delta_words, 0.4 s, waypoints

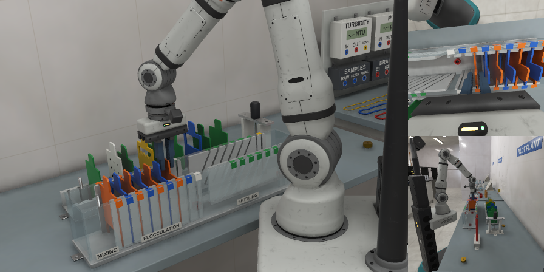R -124 460 1068, 0 100 0, -84 0 -55, 14. Base. Camera 1422, -2 35 94, 100 7 0

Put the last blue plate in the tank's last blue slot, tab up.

R right 2 up 30 away 9 open 3
